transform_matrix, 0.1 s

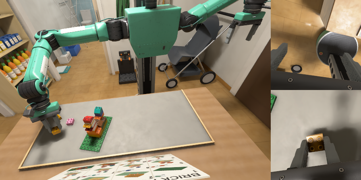R 551 -607 68, 30 9 -95, 27 -96 0, 30. L 398 368 320, 0 0 -100, 0 -100 0, 110. Base. Camera 954 -251 567, -76 9 -65, 17 98 -7
right matrix: 0.916 0.265 0.301 0.551 0.251 -0.964 0.085 -0.607 0.313 -0.002 -0.950 0.068; gripper: 0.030
left matrix: 1.000 0.000 -0.003 0.398 0.000 -1.000 0.000 0.368 -0.003 0.000 -1.000 0.320; gripper: 0.110
base: 0.000 0.000 0.000

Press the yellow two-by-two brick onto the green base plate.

right matrix: 0.791 0.550 0.266 0.581 0.523 -0.835 0.170 -0.565 0.316 0.004 -0.949 0.073; gripper: 0.018
left matrix: 1.000 0.000 -0.002 0.398 0.000 -1.000 0.000 0.368 -0.002 0.000 -1.000 0.320
